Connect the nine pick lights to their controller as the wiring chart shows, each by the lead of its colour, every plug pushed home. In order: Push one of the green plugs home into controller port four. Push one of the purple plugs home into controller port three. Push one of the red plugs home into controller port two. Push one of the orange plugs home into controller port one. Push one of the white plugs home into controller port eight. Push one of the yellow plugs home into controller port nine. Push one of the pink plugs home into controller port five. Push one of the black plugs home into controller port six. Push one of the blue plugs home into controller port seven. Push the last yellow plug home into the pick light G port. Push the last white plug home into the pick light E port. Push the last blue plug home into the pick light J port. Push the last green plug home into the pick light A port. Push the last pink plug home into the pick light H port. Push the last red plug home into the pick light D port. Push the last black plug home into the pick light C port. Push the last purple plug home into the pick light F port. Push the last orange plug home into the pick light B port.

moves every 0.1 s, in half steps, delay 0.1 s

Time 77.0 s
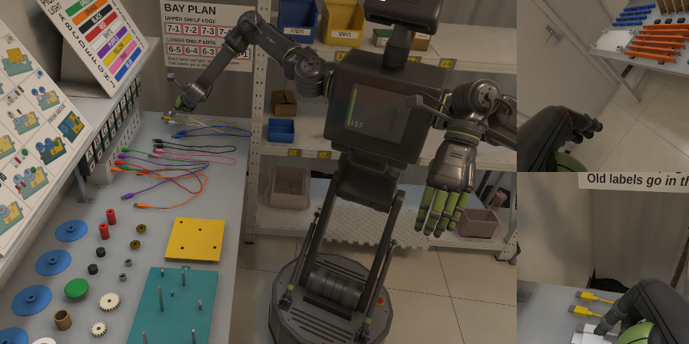C537 R427703610442581510517500599000t515536624i516559625m506544567r491540559l479540554e501614599 L590631398499600500543500590096t515512623i521394624m504394625r487393622l472396602e672612414

R419532449t502512496i502487495m500500497l500501498
R428526463500502500500t502513496i503486495m500501498
R443518480t502516494i503483494r500501499l500501499
R460512493t502519493i503481493r500502499
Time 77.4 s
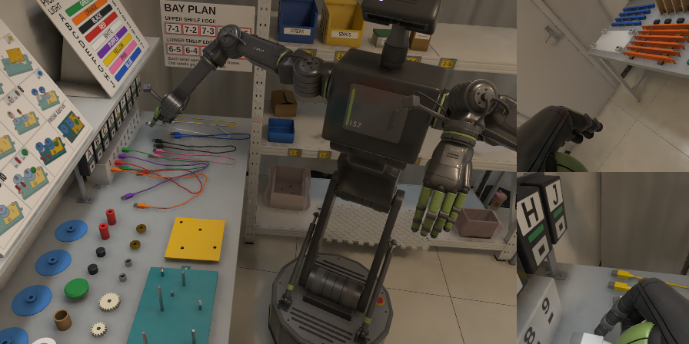C537 R408710599443581511519501598002t516535624i516559625m506544563r490541557l478541551e486623587 L588632398500600500543500590096t515512623i521394624m504394625r487393622l472396602e672612414

R480506501t502522492i503478491
R495500502t502520493i504480492
Rt501512496i500487495m500500499r500501499
hold
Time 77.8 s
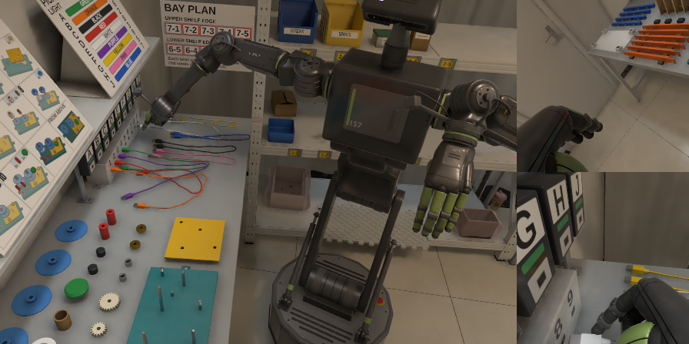C537 R403712598443581511519501598001t516536624i521559626m506545563r490542556l478542551e481625581 L589632398500600500543500590096t515512623i521394624m504394625r487393622l472396602e672613414

Rt503512496
Rt503513496
hold
hold
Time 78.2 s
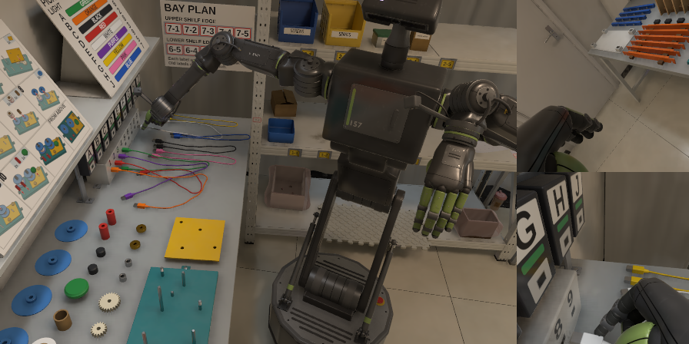C537 R403712598443581511519501598002t517535624i516559626m506545562r490543555l478542551e481625581 L589632398500600500543500590096t515512623i521394624m504394625r487393622l472396602e672613414

hold
hold
R501498498504494500500
R499500497507488498500
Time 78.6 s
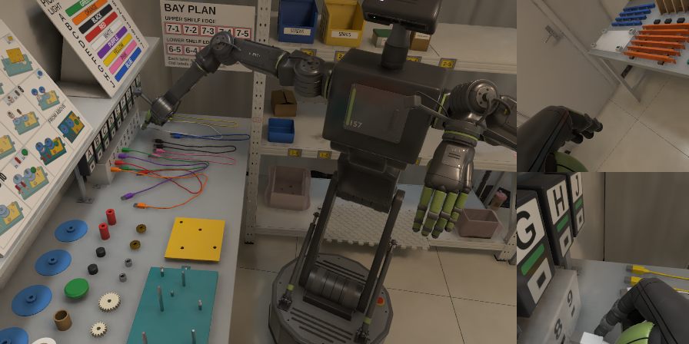C537 R403712598443581511519500598002t517535625i516559625m506545562r490543555l478542551e481625581 L589632398500600500543500590096t515512623i521394624m504394625r487393622l472396602e672613414

R499500497507486498500
R499500497507488498500
R498498499505492498500
R497498501
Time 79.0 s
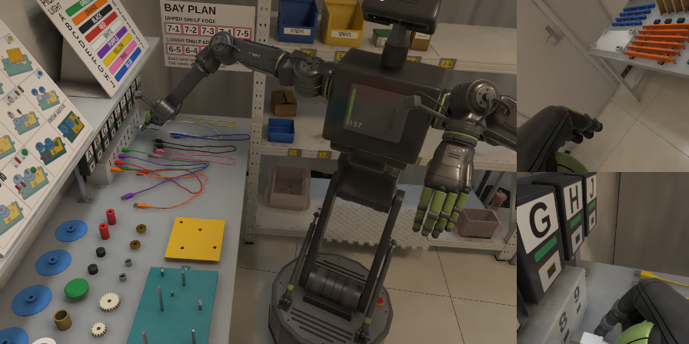C537 R402713597443582510509494599002t517535625i516558625m506545562r490543555l478542551e481625581 L589632398500600500543500590096t515512623i521394624m504394625r487393622l472396602e672613414

hold
hold
R503496499
hold
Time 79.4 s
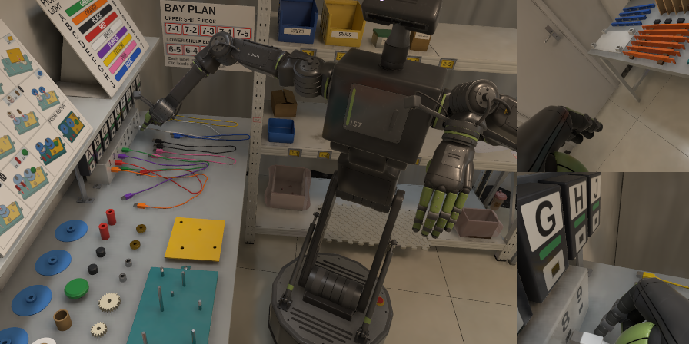C537 R401713597444582510509494599002t517535625i516558625m506545562r490543555l478542551e481625580 L589632398500600500543500590096t515512623i521394624m504394625r487393622l472396602e672613414

R502496501
hold
R499498502t500513496i502488496m500500501
R497498501497500501500
R495496502
